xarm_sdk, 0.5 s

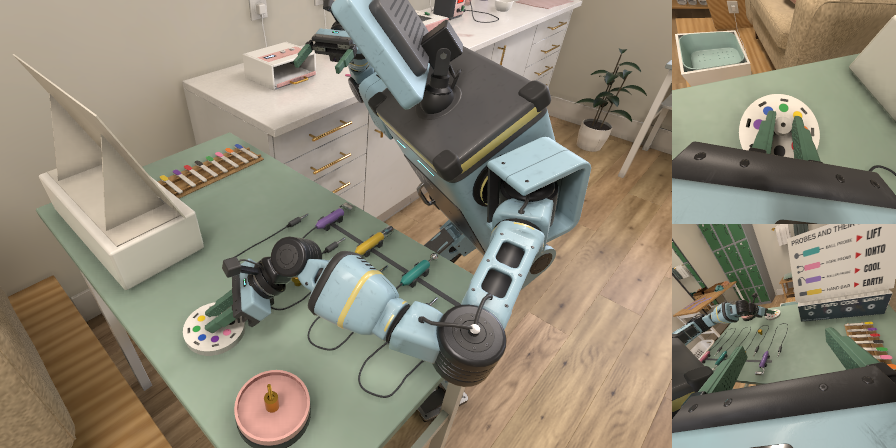R 303 -303 299, 73 62 -29, 64 -77 -5, 110. L 689 178 32, 78 -14 -61, -17 -99 1, 23. Base. Camera 667 742 685, -28 -72 -63, -93 37 0
right.set_servo_cartesian([302.9, -303.2, 298.9, -170.3, -72.8, 30.5])
right.set_gripper_position(850)
left.set_servo_cartesian([689.3, 178.1, 32.2, 179.5, -52.2, -9.3])
left.set_gripper_position(181)
base.move(0.0, 0.0, 0.0)

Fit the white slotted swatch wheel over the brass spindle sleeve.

left.set_servo_cartesian([674.3, 189.8, 91.2, 179.4, -52.1, -6.6])
left.set_gripper_position(0)
base.move(-0.2, -0.1, 0.0)
